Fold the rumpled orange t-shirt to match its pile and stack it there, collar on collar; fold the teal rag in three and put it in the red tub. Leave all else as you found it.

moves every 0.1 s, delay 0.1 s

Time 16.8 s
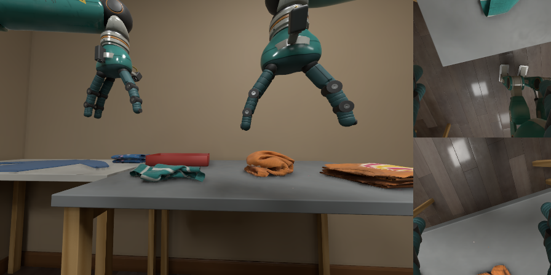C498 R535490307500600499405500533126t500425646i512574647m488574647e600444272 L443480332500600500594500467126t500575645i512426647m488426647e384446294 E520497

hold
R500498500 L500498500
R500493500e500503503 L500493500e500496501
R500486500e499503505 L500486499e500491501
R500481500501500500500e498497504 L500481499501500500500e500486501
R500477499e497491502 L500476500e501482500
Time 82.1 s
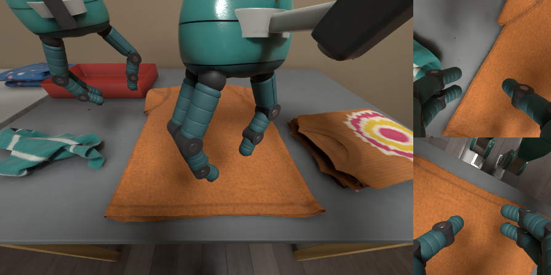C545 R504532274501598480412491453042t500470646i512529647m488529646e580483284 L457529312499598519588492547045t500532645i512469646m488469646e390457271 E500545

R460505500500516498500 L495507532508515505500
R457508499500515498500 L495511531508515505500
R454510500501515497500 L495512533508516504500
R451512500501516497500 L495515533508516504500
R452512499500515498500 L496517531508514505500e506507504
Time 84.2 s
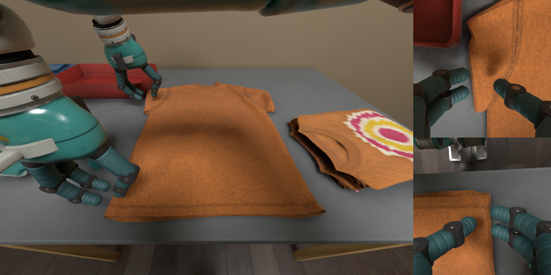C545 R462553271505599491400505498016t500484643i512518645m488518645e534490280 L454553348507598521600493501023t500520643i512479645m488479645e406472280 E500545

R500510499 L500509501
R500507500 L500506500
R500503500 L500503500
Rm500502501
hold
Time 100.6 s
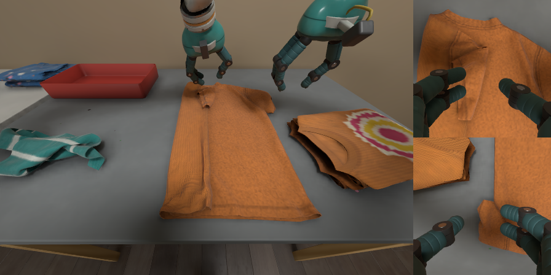C545 R549534332500598519400500499041t500471646i512528647m488528647e607472273 L502539351515586549598483501037t500528645i512474647m488474647e430470288 E500545

R501510542504500500500 L497497501501500503500
R501509535504500500500 L498498501501500502500
R500506525503500500500 L499499501501500501500
R500503512
R500501504
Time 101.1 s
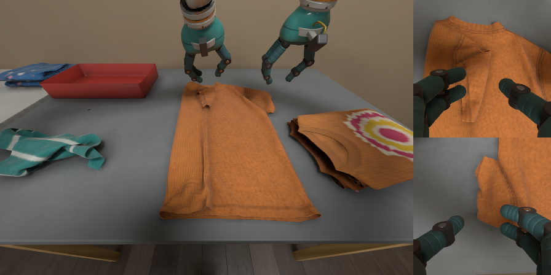C545 R549538348499597524400500499041t500471646i512528647m488528647e599475278 L501538352512586550599486501037t500528645i512474647m488474647e430469288 E500545

hold
hold
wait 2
L495506501498500503500t500498500i500502500m500502500
L491513503497499506500t500491498i500507498m500507498
L489520505496499509500t500497500i500503500m500502500
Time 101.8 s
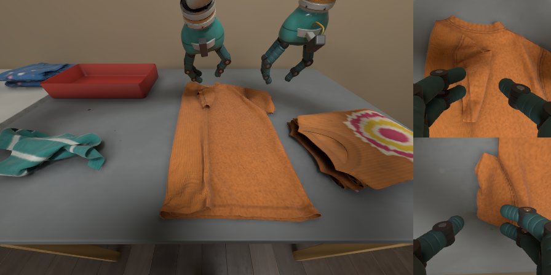C545 R549538348499597524400500499041t500471646i512528647m488528647e599475278 L500540352509587549599489501035t500527645i512475647m488475646e432470288 E500545

L489523506495500510500t500490497i500508498m500508498
L491522505496500507500t500503501i500498501m500498501
L495519504
L498514502
L499509501
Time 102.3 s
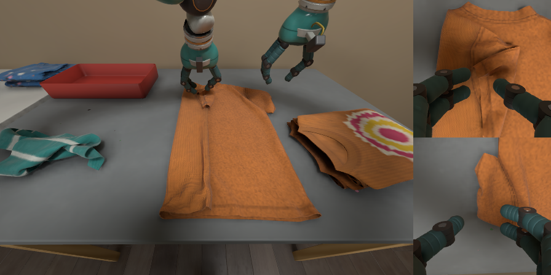C545 R549538348500597524400500499041t500471646i512528647m488528647e599475278 L495550354499590544600500502027t500523645i512478646m488478646e437474288 E500545

hold
L500502500
hold
hold
hold
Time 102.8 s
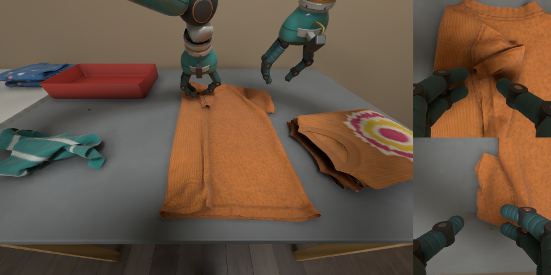C545 R549538348499597524400500499041t500471646i512528647m488528647e599475278 L495553355499590544600500502031t500525645i512476647m488476646e438476288 E500545

hold
L500499500
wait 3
L501502501
L501503501500501500500
L501502501
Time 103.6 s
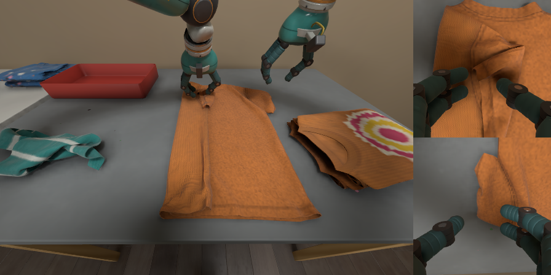C545 R549538348499597524400500499041t500471646i512528647m488528647e599475278 L496553355499590544600500502031t500525645i512476647m488476646e438476288 E500545

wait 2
L500500500
Lt500496500i500504500m500504500
Li500505500m500505500
L501500500t500496500i500505500
L502500500t500496500i500505500m500505500
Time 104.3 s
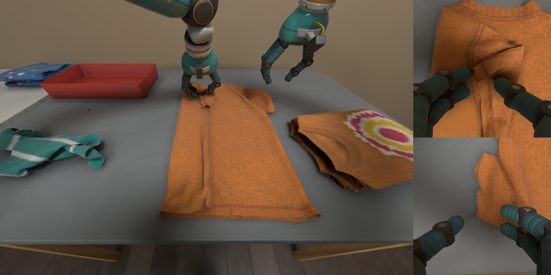C545 R549538348499597524400500499041t500471646i512528647m488528647e599475278 L496553355500590544600500501025t500522645i512480647m488480647e439476288 E500545

L502500500t500496500i500505500m500505500
L502500500t500496500i500505500m500505500
Lt500496500i500505500m500505500
L501500500t500496500i500505500m500505500
L502500500t500496500i500505500m500505500
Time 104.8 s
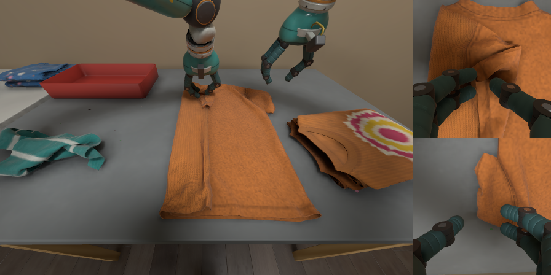C545 R549538348499597524400500499041t500471646i512528647m488528647e599475278 L497553355500590544600500501011t500516645i512487647m488487647e439476288 E500545

Lt500496500i500505500m500505500
L502500500t500496500i500505500m500505500
Lt500496500i500505500m500505500
L502500500t500496500i500505500m500505500
L501500500t500496500i500506500m500505500
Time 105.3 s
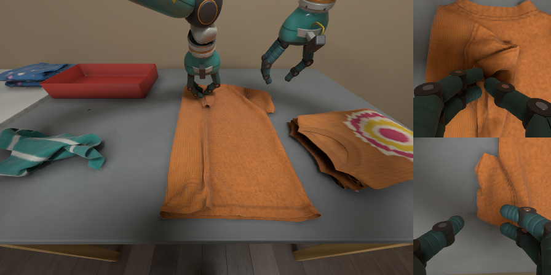C545 R549538348499597524400500499041t500471646i512528647m488528647e599475278 L498553355500590544600500501000t500510645i512494647m488494647e440476288 E500545

Lt500496500i500506500m500505500
Lt500496501m500505500
Lt500495500
Lt500494499
Lt500492496i500507497m500507497
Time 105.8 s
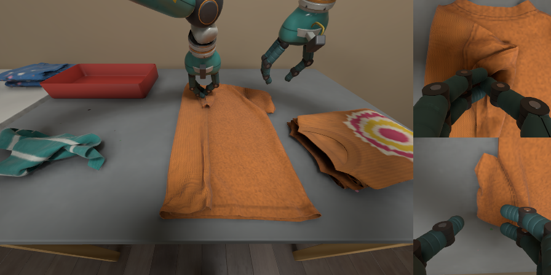C545 R549538348499597524400500499041t500471646i512528647m488528647e599475278 L498553355500590544600500501000t500506646i512497648m488497648e441476288 E500545

Lt500480489i500517491m500517491
Lt500471480i500525485m500525485
Lt500469478i500526483m500526483
hold
Lt500476482i500520486m500521486
Lt500481486i500515490m500516490
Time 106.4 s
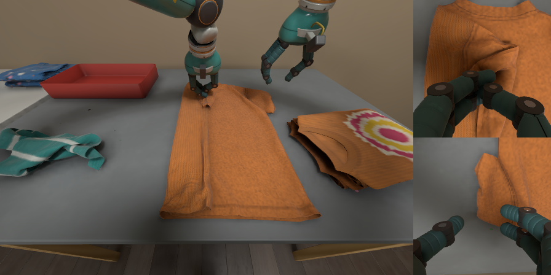C545 R549538348499597524400500499041t500471646i512528647m488528647e599475278 L498553355500590544600500501000t500494640i512508642m488508642e440476288 E500545

Lt500483487m500514491
Lt500483487
Lt500484488m500515490
Lt500485490i500514491
L500498500499500502500t500492495i500505496m500505495
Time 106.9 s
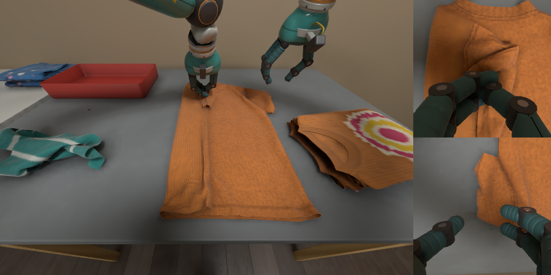C545 R549538348499597524400500499041t500471646i512528647m488528647e599475278 L498553355500590544600500501000t500491638i512509641m488509642e440476288 E500545

L499496500498500504500t500513504i500484503m500485503
L498496501497499504500t500532508i500469505m500476504
L498498501t500532507m500470504
L497499501499500501500t500531508
L496500501i500477505
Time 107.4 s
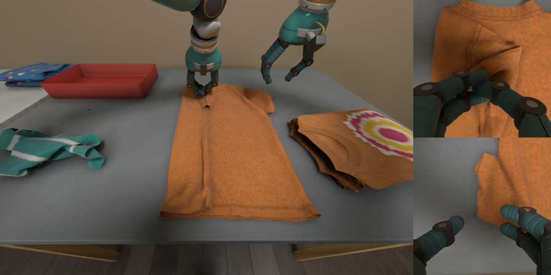C545 R549538348499597524400500499041t500471646i512528647m488528647e599475278 L496552355495591541600505502012t500514644i512485646m488486645e443475288 E500545

Lt500512502m500489502
L499501500t500504499
Lt500503499
hold
Lt500501500
hold
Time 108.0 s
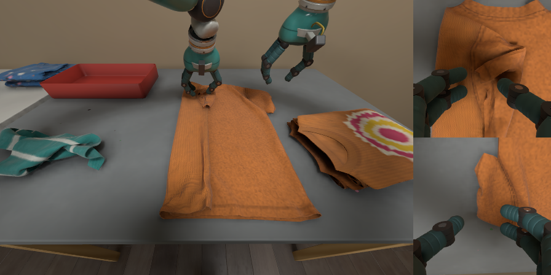C545 R549538348499597524400500499041t500471646i512528647m488528647e599475278 L496552356495591541600505502034t500526645i512475647m488475647e443475288 E500545

hold
L500503500
L500505500
L500507500
L500506500
L500504500
hold
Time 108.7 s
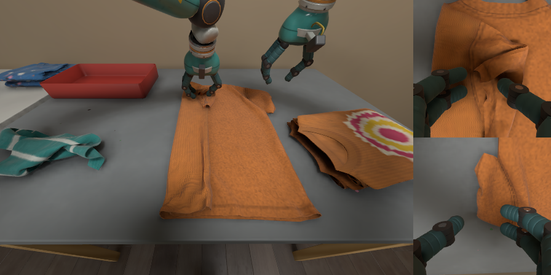C545 R549538348499597524400500499041t500471646i512528647m488528647e599475278 L496555356495591541600505501034t500526645i512475647m488475647e443477287 E500545

hold
Lt500496500i500505500m500504500
L501500500t500495500m500505500
L502500500i500505500m500505500
Lt500495500i500505500m500505500
L501500500t500495500i500505500m500505500
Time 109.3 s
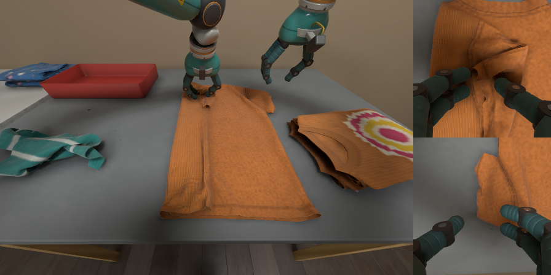C545 R549538348499597524400500499041t500471646i512528647m488528647e599475278 L496555356495591541600505501025t500522645i512480647m488480647e444477287 E500545

L502500500t500495500i500505500m500505500
Lt500495500i500506500m500505500
L502500500t500495500i500505500m500505500
Lt500495500i500506500m500505500
L502500500t500495500i500506500m500506500
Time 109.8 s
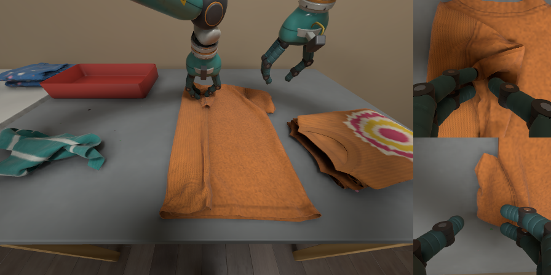C545 R549538348499597524400500499041t500471646i512528647m488528647e599475278 L497555356495591541600505502011t500515645i512487647m488486647e445477287 E500545

Lt500495500i500506500m500506500
L501500500t500495500i500506500m500506500
Lt500495500i500506500m500506500
Lt500495500i500506500m500506500
Lt500495500i500506499m500506499
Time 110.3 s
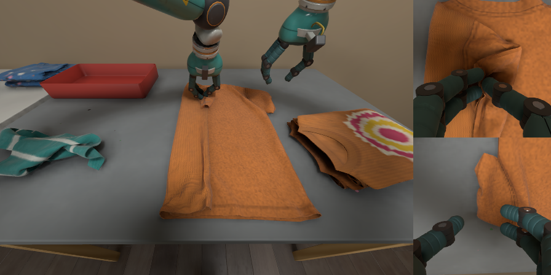C545 R549538348499597524400500499041t500471646i512528647m488528647e599475278 L497555356495591541600505501000t500508646i512494647m488494647e445477287 E500545

Lt500494499
Lt500491496i500509496m500508496
Lt500479488i500519491m500518491
Lt500469479i500527484m500527484
Lt500467477i500528483m500528483
hold
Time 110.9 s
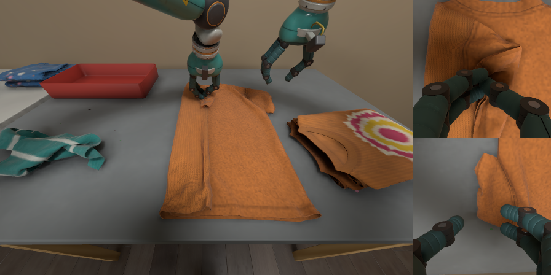C545 R549538348499597524400500499041t500471646i512528647m488528647e599475278 L497555356495591541600505501000t500505646i512499647m488497647e445477287 E500545

Lt500469478i500525484
hold
L501498500
L502494500501500500500
L504489500502501499500
L507486499502501498500
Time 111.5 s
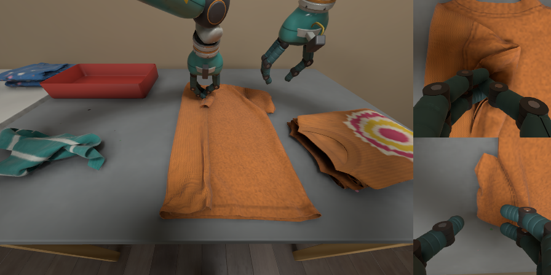C545 R549538348499597524400500499041t500471646i512528647m488528647e599475278 L498554356495591541600505502000t500504645i512499647m488500646e445476287 E500545

L511486498502500497500m500518488
L513490498503500498500
L515494497503500498500
L518496496503500498500
L518499497503500499500
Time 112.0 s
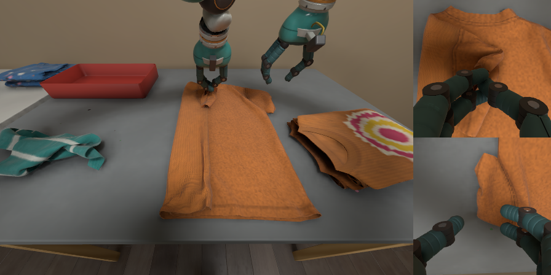C545 R549538348499597524400500499041t500471646i512528647m488528647e599475278 L504548355499589545600501501000t500504645i512499647m488505644e445474288 E500545

L517504497503500500500
L515507498
L512507498502500500500
L507506499
hold
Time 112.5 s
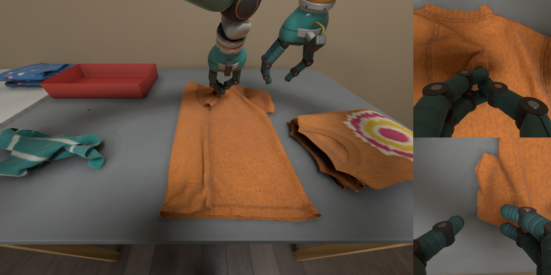C545 R549538348499597524400500499041t500471646i512528647m488528647e599475278 L513550353499587550600500501000t500504645i512499647m488505644e453476287 E500545

hold
hold
hold
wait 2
R501500500 L499497499500500499500
R502499500 L498494499499500498500t500479485i500517489m500510493
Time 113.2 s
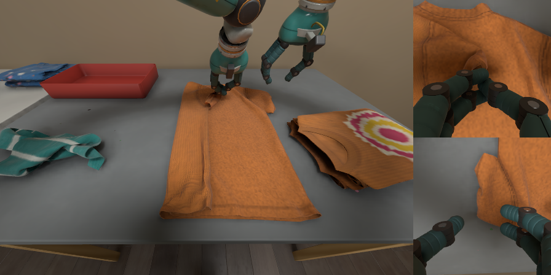C545 R549538348499597524400500499041t500471646i512528647m488528647e599475278 L513550353500587550600500501000t500504645i512499647m488505644e453476287 E500545

R503499500 L497492500499500496500t500501496i500495497m500488500
R503500500 L496491500499500495500t500521500i500477500m500471503
R504500500 L495492499498500495500t500527502i500472501m500474503
R504500500 L494493499498500495500t500526503i500475502m500478503
R504500500 L493496499499500495500t500513501i500487501m500487501
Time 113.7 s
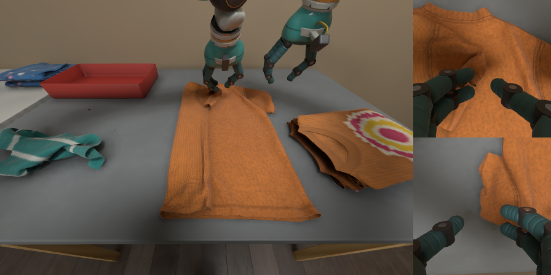C545 R551538348499597524400500499041t500471646i512528647m488528647e600475277 L511546353507588548600491501032t500526645i512475647m488479647e445473288 E500545

R503500500 L492500499499500495500t500504500i500496500
R503500500 L490501499499500494500
R504500500 L488502499499500494500
R504500500 L489502499499500495500
R504500499 L490502499499500495500
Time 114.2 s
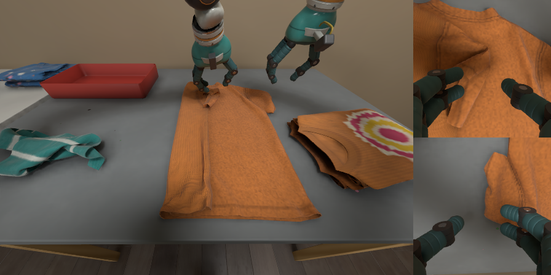C545 R553538349499597524400500499041t500471646i512528647m488528647e601475276 L506546352516587546598481501042t500531645i512471647m488472647e435474288 E500545

R504500499 L493505499
R504500500 L495508500500500498500
R505501500 L497512500
R506501500 L497515500
R505500500 L499511500
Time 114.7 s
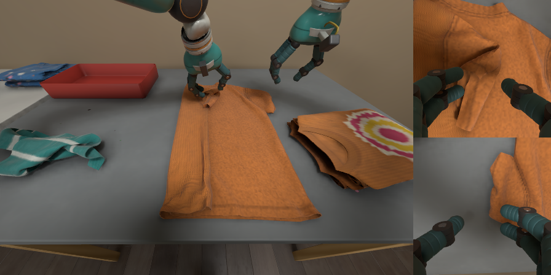C545 R556538348500597524400500499041t500471646i512528647m488528647e602475276 L503550352520587546597477501042t500531645i512471647m488472647e431477287 E500545

R504499500 L501506500
R504500500 L508503500501500500500
R505500500 L514502499502499500500
R505500500 L519500500502499500500
R504500500 L521499500502500500500
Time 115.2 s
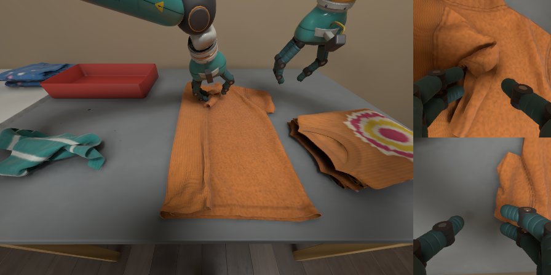C545 R558538348499597524400500499041t500471646i512528647m488528647e604475275 L507553352519586547597477502042t500531645i512471647m488472647e434479287 E500545

R503500500 L520500500
R503500500 L518500500501500500500
R503500501 L518499500501500499500
R502500500 L517499500
R502500500 L517500501501499499500
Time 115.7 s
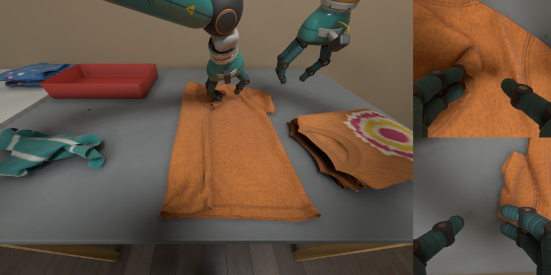C545 R560538349499597524400500499041t500471646i512528647m488528647e605475274 L517553352520585549597477501042t500531645i512471647m488472647e443480287 E500545

L517500501
R501500500 L513500500
L509499500501500500500
L505500500
hold
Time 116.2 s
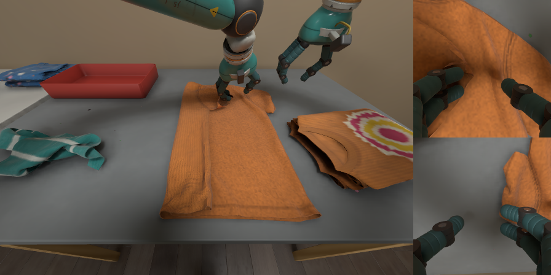C545 R560538348499597524400500499041t500471646i512528647m488528647e605475274 L525552352520584550597476502042t500531645i512471647m488472647e451481286 E500545

hold
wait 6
Rt500501500i500499500m500499500 L502498500t500495500i500505500m500504500
R500499500t500506499i500496499m500495499 L504494499
Rt500502500i500498500m500498500 L505488497499501501500m500504500
R499499501t500506499i500495499m500495499 L504481495497501502500t500494499i500505499m500506499
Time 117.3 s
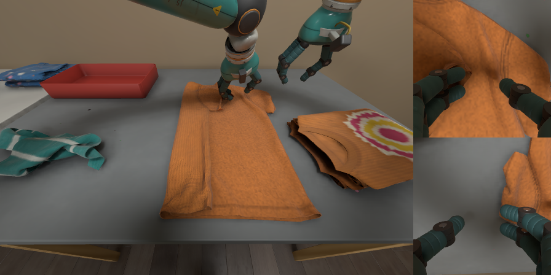C545 R560538348499597524400500499038t500472645i512528647m488527647e605475274 L526551352520584550597476502036t500527645i512474647m488474647e452481286 E500545

R498499502t500499500i500500501m500501500 L502473491495501503500t500499500i500501500m500501500
R497500502m500501500 L501470486493502505500
R497500503501500500500i500501500 L501474479490502505500
R496501504 L502481472489502504500
R495501504501500499500 L503486464489502503500
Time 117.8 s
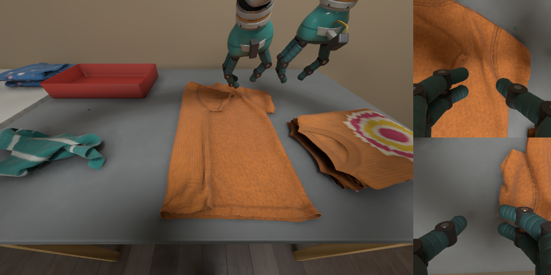C545 R559537349499597525400500499035t500474645i512526647m488526646e604475275 L527538345516590540598482501031t500525645i512477646m488477647e452472287 E500545

R493502504501500499500 L504488456488501503500
R492503503502500500500 L505490451488501503500
R493503503 L507492449488502503500
R494503503501500500500 L507495449488502503500
R493503504501500500500 L507497450489501503500
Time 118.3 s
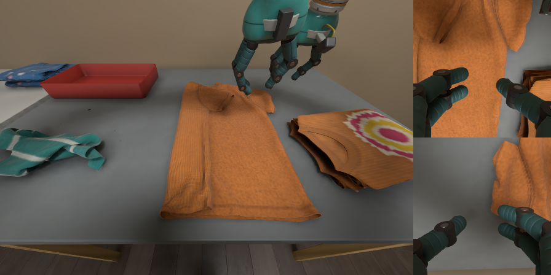C545 R556539351500596527400500499036t500473645i512526646m488526646e601476276 L529532321511597520599488501031t500525645i512477647m488476647e451467288 E500545

R493504503501500500500 L507501453490501503500
R493503503502500500500e496499503 L507504455490501504500
R494504503 L508508456490500504500
R494504502 L510511456490500503500
R494505502501500500500 L509514457491500503500
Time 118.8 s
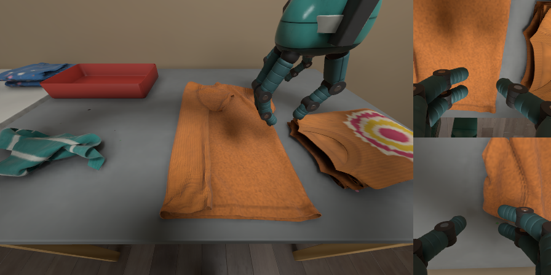C545 R552541353500596529400500499036t500473645i512526646m488526646e598476278 L533534292505600499600495502031t500525645i512477647m488476647e457470287 E500545

R494505502502500500500 L509516459492501503500
R495505501 L508516466493501502500
R496503501 L506512476494500502500
L503506487
hold
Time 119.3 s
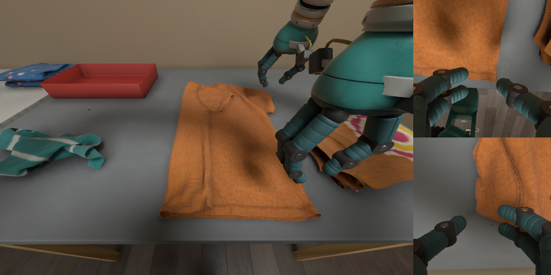C545 R549543354500595531400500499036t500473645i512526646m488526646e597478279 L537541274501599487600500501031t500525645i512477647m488476647e462475285 E500545

hold
hold
R500507500500500504500 L504508498501500502500
R499514500500499508500 L507517496502500504500
R500520501500499511500 L508524494503500506500
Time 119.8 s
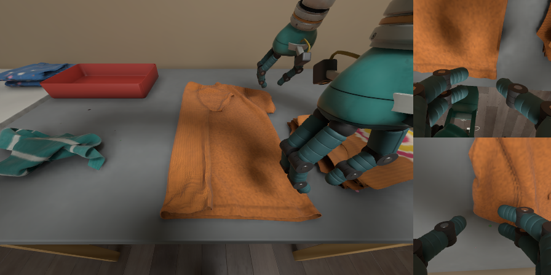C545 R549545354496595531400496499036t500473645i512526646m488526646e597479278 L539544272498599487600502501031t500525645i512477647m488476647e464476284 E500545

R499521502500500512500 L507526495504500507500
R499521501500500507500 L504524496503500505500
R499518500 L502520498
R499513500 L500514499
R500509501 L500508500
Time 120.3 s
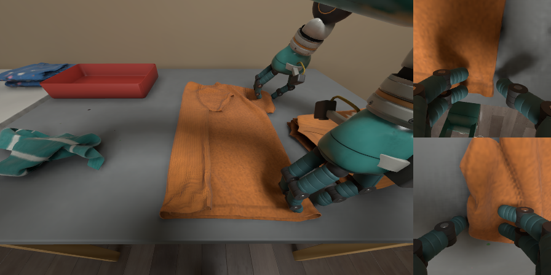C545 R548555355484594530401484498036t500473645i512526646m488526646e598486275 L541556270490599491600510501031t500525645i512477647m488476647e473481280 E500545

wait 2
Rt500498501
R500503499 Lt500502501
R500503499500500501500
Rt500503501i500496500m500496500 L499501500t500497501i500505500m500505500
R499503499 L498501500
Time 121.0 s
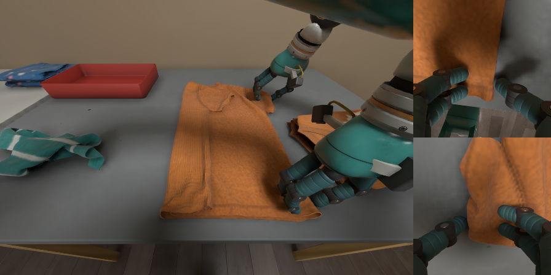C545 R548556355484594531401484498035t500474645i512526646m488526646e598487275 L541557270491599491600509501030t500524645i512477647m488476647e473482279 E500545

Rt500504500i500496500m500496500 L497502500t500496501i500505500m500505500
R497503500t500505500i500496500m500496500 L495502501t500495500i500505500m500506500
Ri500496500m500496500 L495502501t500495500i500505500m500505500
R497503499t500504500i500496500m500496500 L495502500t500495500i500505500m500506500
R497502499t500504500i500496500m500496500 L496501500t500495500i500505500m500506500
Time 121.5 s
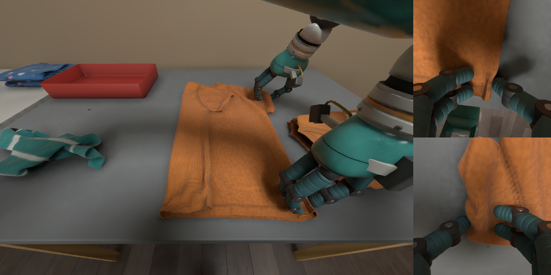C545 R548556355484594531401484498024t500479645i512520646m488521646e598487275 L540557270491599491600509501018t500519645i512484647m488484647e472482280 E500545

Rt500504500i500496500m500496500 L496501500t500495500i500505500m500506500
Ri500496500m500496500 L496501500t500495500i500505500m500506500
R498501500t500504500i500496500m500496500 L496501500t500495500i500505500m500506500
R498501500i500495500m500496500 L496501500t500495500i500505500m500506500
R498501499t500504500m500496500 L496501500t500495500i500505500m500506500
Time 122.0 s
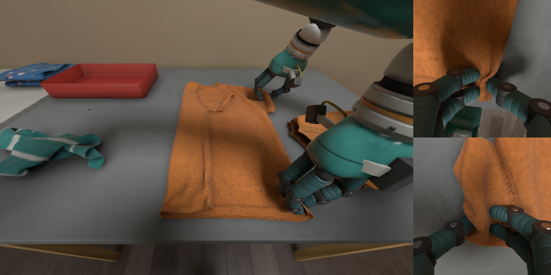C545 R547556355484594531401483498014t500484645i512516646m488515646e597487276 L538557270491599491600509501004t500512646i512490647m488492647e471481281 E500545

Rt500504500i500495500m500496500 L496501501t500495500i500505500m500506499
R499501500i500495500m500496500 L497501501t500494500i500506500m500506499
Rt500504500i500495500m500496500 L497502500t500498499i500506500
Rt500504500i500495500m500495500 Lt500491496i500506497m500508497
Rt500504500i500494500m500495500 Lt500478489i500516492m500518491
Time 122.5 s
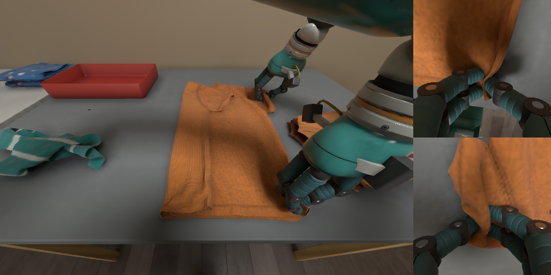C545 R546556355483594531401483498003t500489645i512510647m488509647e597487276 L537557270491599491600509501000t500511647i512495648m488495648e469481281 E500545

Rt500504500m500495500 Lt500467480i500524486m500526485
R501502500t500505500i500499499m500494500 Lt500465476i500527484m500528482
Rt500502499m500493499 Lt500466477
Rt500507497i500493497m500494497 Lt500467478i500525485m500528483
Rt500520490i500482493m500484492 L500501500
